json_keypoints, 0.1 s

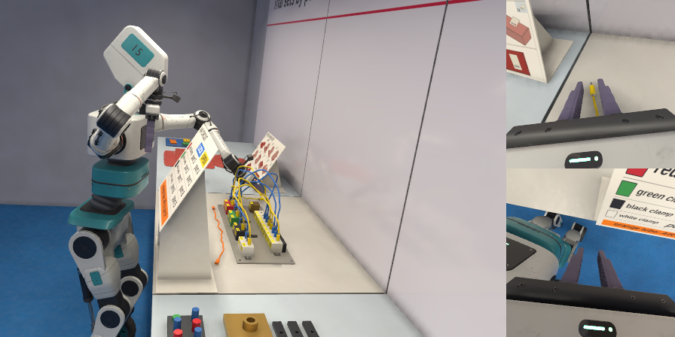R 211 -223 357, -5 -1 -100, 29 -96 0, 32. L 638 383 53, 59 49 -64, 63 -77 0, 32. Base. Camera 659 -1840 752, -3 97 -25, 99 6 11
{"right": {"points": [216.6, -221.2, 477.3, 203.6, -197.9, 357.5, 218.7, -247.2, 357.3]}, "left": {"points": [566.7, 324.3, 129.6, 654.6, 362.3, 52.6, 621.4, 402.8, 52.6]}, "base": [0.0, 0.0, 0.000]}

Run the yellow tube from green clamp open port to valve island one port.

{"right": {"points": [216.7, -221.2, 477.2, 203.6, -197.9, 357.4, 218.7, -247.1, 357.3]}, "left": {"points": [568.3, 324.6, 125.2, 655.9, 363.3, 48.2, 622.3, 403.6, 48.2]}}
